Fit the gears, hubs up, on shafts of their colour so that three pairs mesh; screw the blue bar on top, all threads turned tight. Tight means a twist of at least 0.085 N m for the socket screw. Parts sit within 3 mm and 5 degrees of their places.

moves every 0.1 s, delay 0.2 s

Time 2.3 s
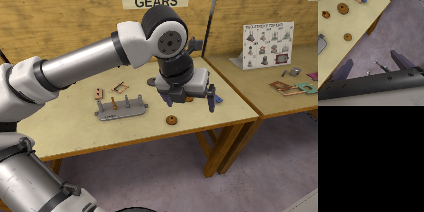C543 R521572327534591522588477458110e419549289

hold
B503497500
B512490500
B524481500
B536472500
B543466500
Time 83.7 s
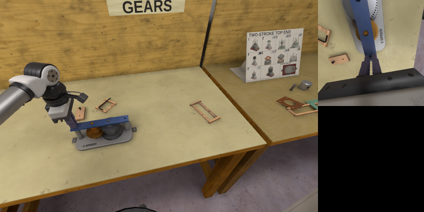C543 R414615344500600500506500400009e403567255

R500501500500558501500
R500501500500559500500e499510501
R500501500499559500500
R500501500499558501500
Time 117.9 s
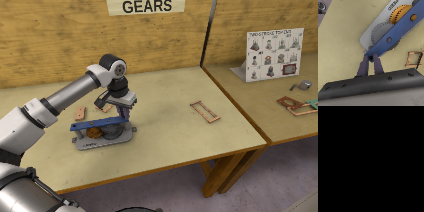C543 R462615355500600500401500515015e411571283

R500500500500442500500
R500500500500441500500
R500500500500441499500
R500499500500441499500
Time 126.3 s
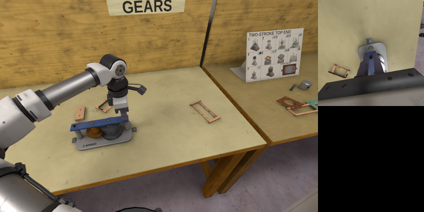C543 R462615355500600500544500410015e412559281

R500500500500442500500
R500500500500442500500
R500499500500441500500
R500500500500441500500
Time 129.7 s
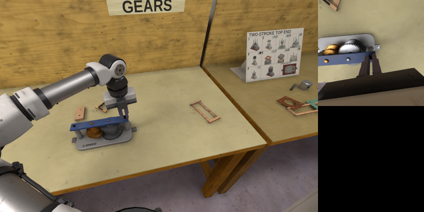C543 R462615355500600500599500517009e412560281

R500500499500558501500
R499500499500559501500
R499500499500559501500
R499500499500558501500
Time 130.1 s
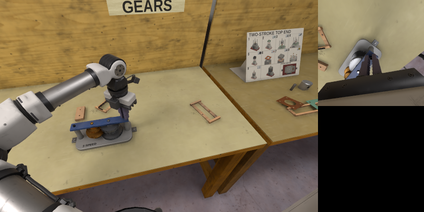C543 R463615355500600500579500439009e411564282

R499500499500558501500e499512502
R499500499500559501500
R499500500500559501500
R499500500500558501500
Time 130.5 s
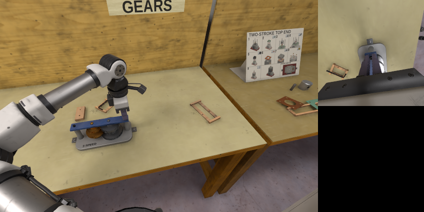C543 R463615355500600500508500400009e411569283

R499500500500558501500
R499500500500559501500e500499500
R499500500501559501500e500492498
R499500501501558501500
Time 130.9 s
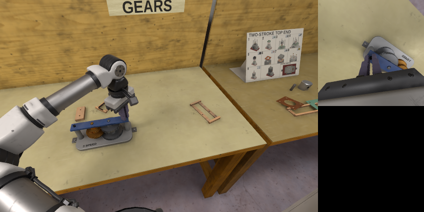C543 R463615355500600500432500427009e411571283

R499500501500558500500
R499500501500559500500
R500500501500555501510
R500500501501537500507
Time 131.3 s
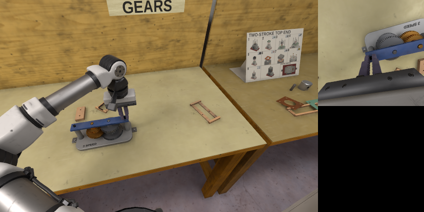C543 R462615355500600500400500500009e411571283

R500500501501518500500
hold
hold
hold
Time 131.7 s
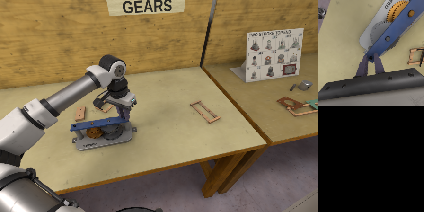C543 R462615355500600500410500544019e411572283

hold
hold
hold
hold
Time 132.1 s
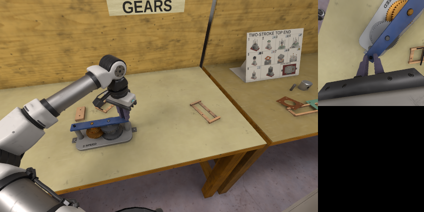C543 R462615355500600500410500544016e411572283

R500500500500478500500
R500500500500456500500
R500500500500445500500
R500500500500444499500
R500500500500444499500
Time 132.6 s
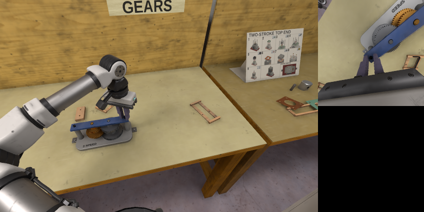C543 R462615355500600500400500507016e411570283

R500500500500444500500
R500500500500444500500
R500500500500444499500
R499500500500444499500
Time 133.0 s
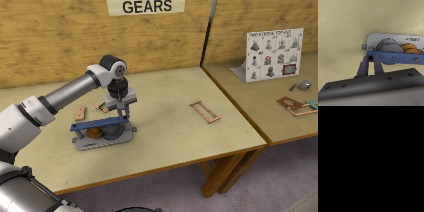C543 R463615355499600500425500434016e411567282

R500500500500444500500
R500500500500444500500
R500500500500444500500
R499500500500444499500
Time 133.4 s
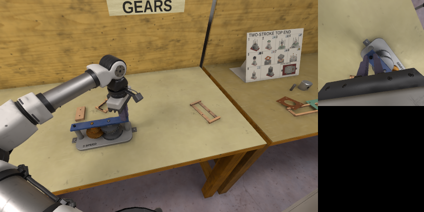C543 R462615355499600500495500400016e411562281

R500500500500444499500
R500500500500444500500
R500500500500444500500
R500500500500444500500
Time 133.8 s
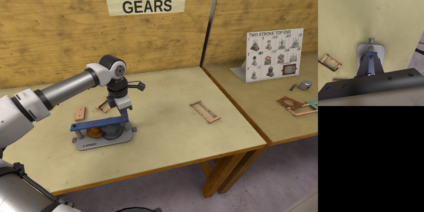C543 R462615355500600500567500426016e412558281

R500500500500444500500e502490498
R500500500500444500500
R500500500500444500500
R500499500500444500500
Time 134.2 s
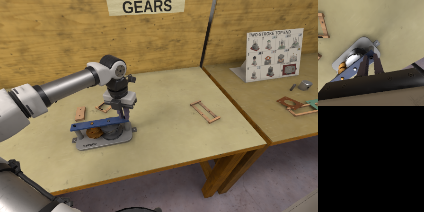C543 R462615355500600500600500496016e413553280

R500499500501444500500e500499499
R500500500501444500500
R500501500500448499485e501497499
R500500500500465500500
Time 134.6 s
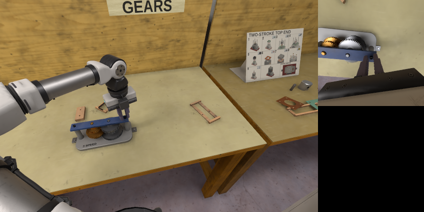C543 R462615355500600500573500569016e414550280

R500499500500483500500
hold
hold
hold
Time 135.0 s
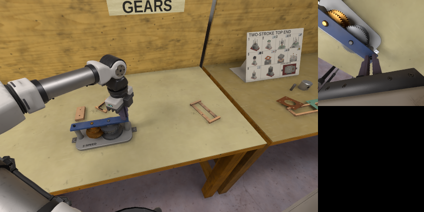C543 R462615355500600500537500593008e415548279

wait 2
R500500500500523500500
R500500500500546500500
R500500499500557500500
R500500499500558500500
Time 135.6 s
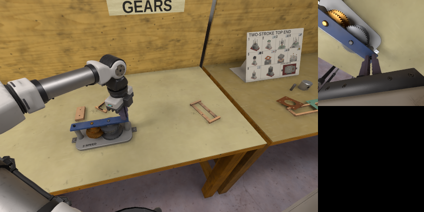C543 R462615355500600500556500583008e414550280

R500500499500558500500
R500500499500559501500
R500500499500559501500
R499500499500558501500e497517503
